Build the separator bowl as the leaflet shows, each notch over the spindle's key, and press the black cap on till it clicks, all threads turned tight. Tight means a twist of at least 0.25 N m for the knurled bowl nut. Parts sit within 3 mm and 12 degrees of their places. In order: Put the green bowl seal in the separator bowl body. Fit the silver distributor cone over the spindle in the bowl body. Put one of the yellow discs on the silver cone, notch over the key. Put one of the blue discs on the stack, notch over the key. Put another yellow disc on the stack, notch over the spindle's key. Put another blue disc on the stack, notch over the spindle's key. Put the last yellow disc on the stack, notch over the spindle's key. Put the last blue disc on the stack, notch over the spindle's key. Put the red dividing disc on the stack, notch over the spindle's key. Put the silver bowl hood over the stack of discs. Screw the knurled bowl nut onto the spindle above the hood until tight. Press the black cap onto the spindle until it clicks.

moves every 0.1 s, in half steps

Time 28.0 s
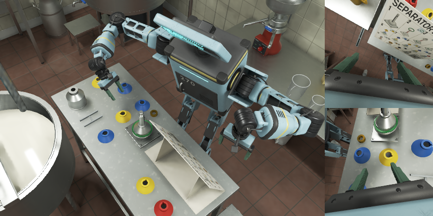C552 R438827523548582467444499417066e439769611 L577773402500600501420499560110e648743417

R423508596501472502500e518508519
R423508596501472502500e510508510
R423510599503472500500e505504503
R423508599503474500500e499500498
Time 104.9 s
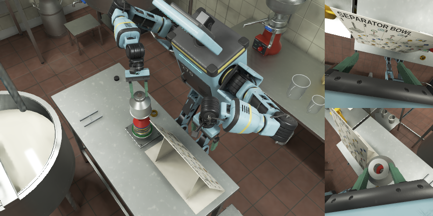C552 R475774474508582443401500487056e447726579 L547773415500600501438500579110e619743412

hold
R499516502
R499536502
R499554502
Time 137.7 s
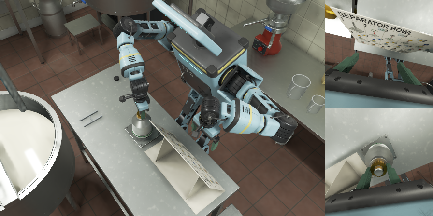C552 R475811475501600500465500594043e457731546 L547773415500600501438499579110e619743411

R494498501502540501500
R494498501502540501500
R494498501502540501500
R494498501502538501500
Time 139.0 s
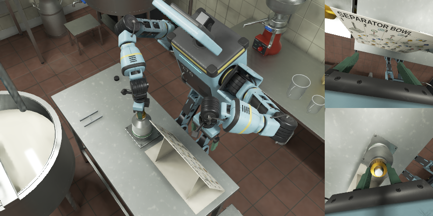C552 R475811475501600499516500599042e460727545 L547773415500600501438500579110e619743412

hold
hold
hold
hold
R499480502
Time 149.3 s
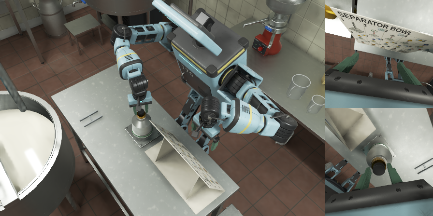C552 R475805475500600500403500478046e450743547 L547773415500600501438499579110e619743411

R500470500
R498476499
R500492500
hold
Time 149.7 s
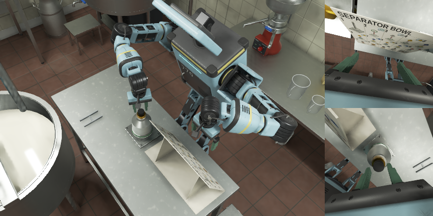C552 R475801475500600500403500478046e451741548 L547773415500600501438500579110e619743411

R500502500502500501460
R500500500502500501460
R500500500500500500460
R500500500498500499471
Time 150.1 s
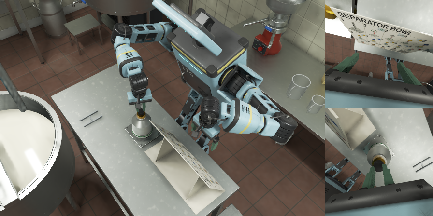C552 R475801475500600501403500478015e451741547 L547773415500600501438499579110e619743411

hold
hold
R500502500
R500506500
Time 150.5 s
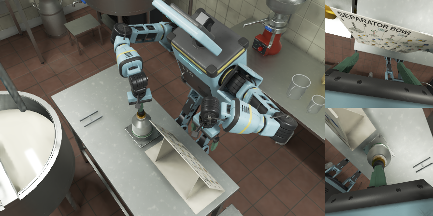C552 R475801475500600500403500478000e451741548 L547773415500600501438500579110e619743411

R500512500
R500514500
R500514500
R500514500
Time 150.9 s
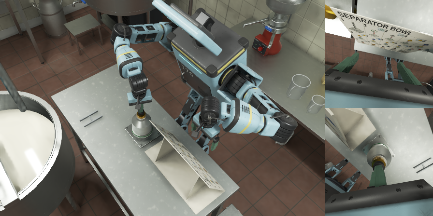C552 R475803475500600500403500478000e450742547 L547773415500600501438500579110e619743411

R500520500
R500526500
R500530500
R500532500503500500500
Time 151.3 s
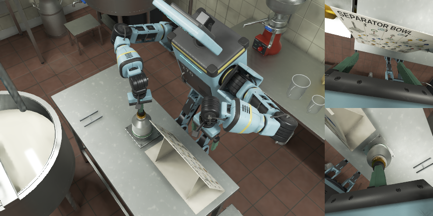C552 R475803475500600500403500478000e450742547 L547773415500600501438500579110e619743411

hold
hold
R500522500
R500510500
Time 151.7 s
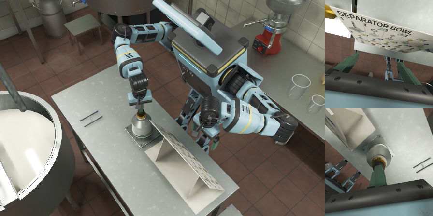C552 R475803475500600500402500478000e451742547 L547774415500600501438500579110e619743411

R500500500501500498500
R500492500501500498540e504488501
R500490500500500500540e504488501
R501492498500500500540
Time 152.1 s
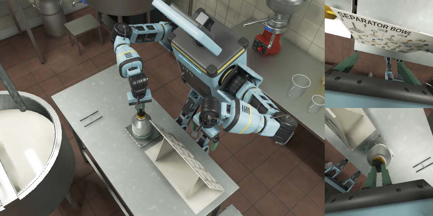C552 R475801475500600501403500478022e451740547 L547773415500600501438499579110e619743412

R500500500500500500528
hold
hold
R500504500
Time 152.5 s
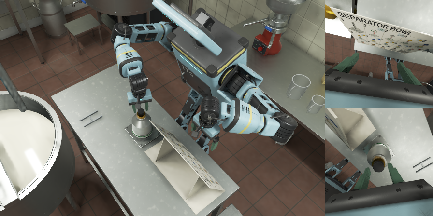C552 R475801475500600501403500478050e451740547 L547773415500600501438500579110e619743412

R500516500
R500528500
R500522500
hold
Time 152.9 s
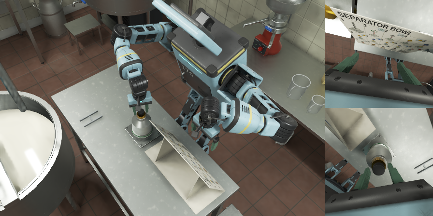C552 R475805475500600501403500478050e450742547 L547773415500600501438500579110e619743412

hold
R500500500500500500470
hold
hold
hold
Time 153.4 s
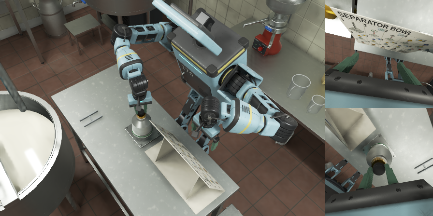C552 R475805475500600501403500478033e451742547 L547773415500600501438500579110e619743412

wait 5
R498498499
hold
hold
R497498500500500500523
hold
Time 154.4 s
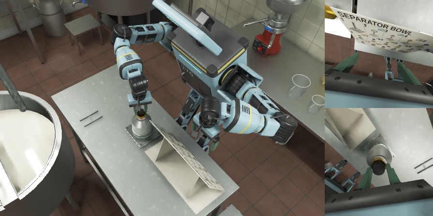C552 R474805475500600501403500478047e450742547 L547773415500600501438499579110e619743412

R500498500
L500500500
R502484501500500500510
R499454504
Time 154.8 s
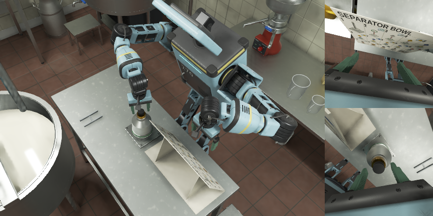C552 R475802475500600501403500478066e451742547 L547773415500600501438499579110e619743412

R483442522
R461450558
R440470585
R432486596498500499500e463494605
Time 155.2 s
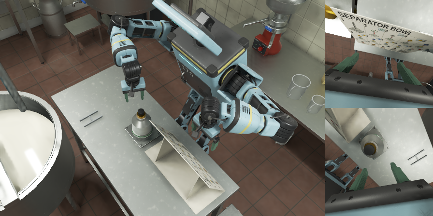C552 R465793489500600500402500478066e446737560 L547773415500600501438499579110e619743412

R432496596
R435496596500500500500
R442494584
R455498566
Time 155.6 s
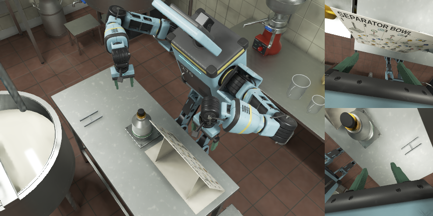C552 R452792508500600499402500478066e441739583 L547773415500600501438499579110e619743411

R470500543
R487500518
hold
hold
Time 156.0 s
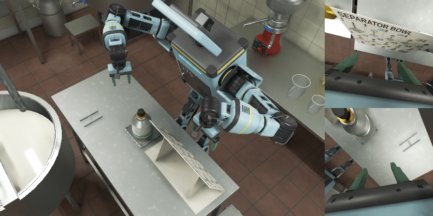C552 R449792512500600500402500478066e440741588 L547773415500600501438499579110e619743411

hold
hold
hold
hold
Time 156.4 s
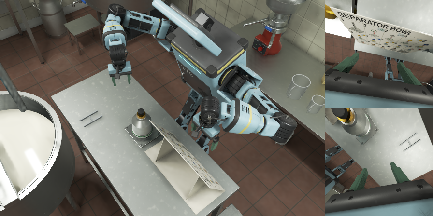C552 R449792512500600500402500478066e440740588 L547773415500600501438500579110e619743411

hold
hold
hold
hold
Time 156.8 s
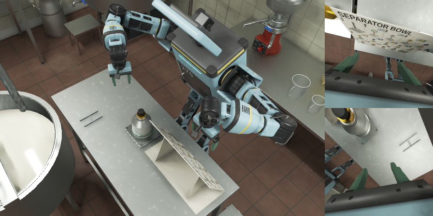C552 R449792512500600500402500478066e440740588 L547773415500600501438500579110e619743411

done
